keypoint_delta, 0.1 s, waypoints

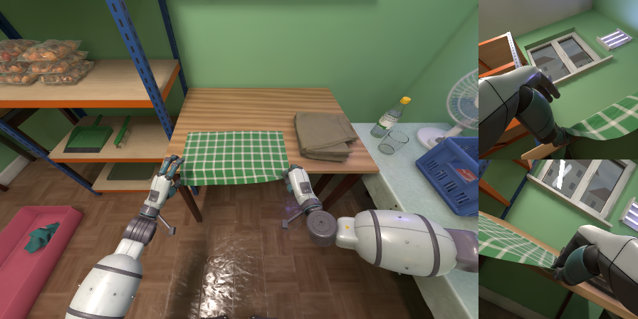R 194 596 388, -10 71 69, -3 -70 71, 0, tips 20 52 153, 30 63 155, 5 61 154. L -242 574 400, 29 31 91, -11 95 -29, 77, tips 21 -9 153, 30 -105 155, 6 -106 155. Base. Head 0 52. Camera 1386, 0 78 62, 100 0 0

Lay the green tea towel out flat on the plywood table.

R500500500501501501501501501t506537482i497473488m502490494 L502505497501490505499505498t500496500i500505500m500505500 B500500500 E495498
